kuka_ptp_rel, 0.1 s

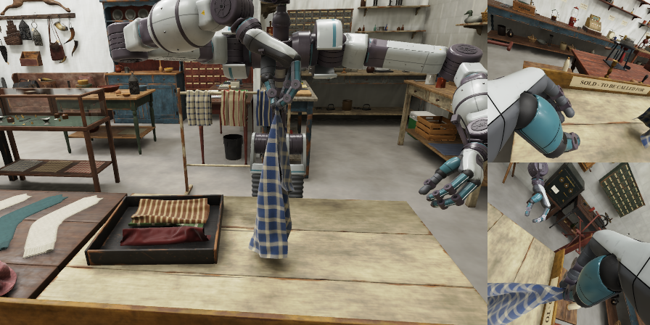R joints 110 40 -83 103 91 -55 -20, 717 5 1256, 34 0 -94, 18 98 7, 0, tips 17 50 153, 30 62 155, 6 65 154. L joints 75 81 -83 97 145 -24 -11, 656 418 998, 5 -76 -65, -100 -6 -1, 29, tips 21 -33 153, 30 -83 154, 6 -83 155. Torso joints 534. Base. Camera 1499 11 1402, -93 -11 -36, -11 99 -2

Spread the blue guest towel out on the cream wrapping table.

R: PTP_REL {A1 -0.45, A2 -0.02, A3 0.57, A4 -0.48, A5 1.77, A6 -0.88, A7 -4.30}
R: GRIP(0.3)
R: SET_thumb({thumb_x 0.0, thumb_y 2.8, thumb_z -0.9})
R: SET_index({index_x -0.7, index_y -2.0, index_z -1.0})
R: SET_middle({middle_x -0.5, middle_y -1.6, middle_z -1.0})
L: PTP_REL {A1 0.11, A2 -0.33, A3 -0.09, A4 -0.35, A5 -0.12, A6 -0.35, A7 0.21}
L: GRIP(29.9)
